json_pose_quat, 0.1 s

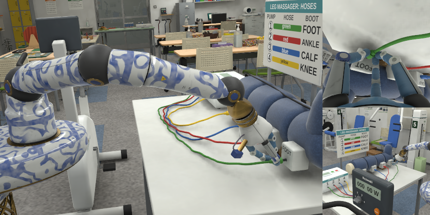R 632 -435 58, 54 -7 -84, 27 96 9, 7, tips 0 -24 145, 5 2 147, -5 1 147. Base. Camera -9 -1039 480, 43 85 -30, 88 -46 -6
{"arm": {"position": [0.632, -0.435, 0.058], "rotation": [0.283, 0.146, 0.948, 0.004], "gripper": 0.007, "thumb": [0.000, -0.024, 0.145], "index": [0.005, 0.002, 0.147], "middle": [-0.005, 0.001, 0.147]}, "base": [0.000, 0.000, 0.000]}

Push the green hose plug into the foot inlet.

{"arm": {"position": [0.639, -0.437, 0.058], "rotation": [0.284, 0.147, 0.947, 0.003], "gripper": 0.044, "thumb": [0.000, 0.007, 0.126], "index": [-0.035, -0.020, 0.101], "middle": [0.036, -0.021, 0.101]}}
